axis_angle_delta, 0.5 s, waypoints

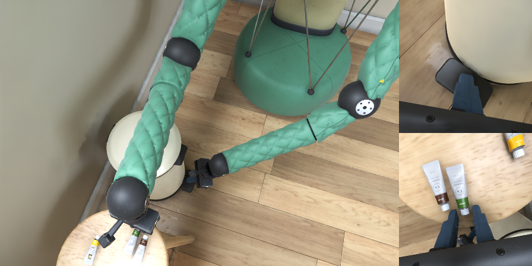R 958 -316 467, 16 -2 -99, -9 -100 0, 24. L 700 -273 60, 24 -54 -81, -91 -41 0, 0. Camera 1002 -130 1314, -38 -12 -92, -31 95 0

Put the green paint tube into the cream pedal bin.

right position: -0.1 0.0 0.3; rotation: 0.01 -1.00 0.00 0.5; gripper: 0.0
left position: 0.0 0.0 0.0
